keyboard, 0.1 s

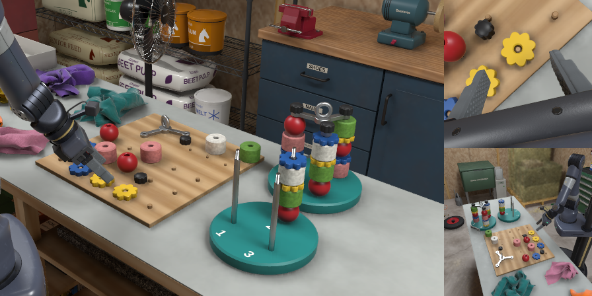R -242 627 1112, 56 80 22, 38 0 -93, 74. Base. Camera 719, 2 45 89, 100 -4 0

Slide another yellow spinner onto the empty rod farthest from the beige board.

> d4 f5 w1
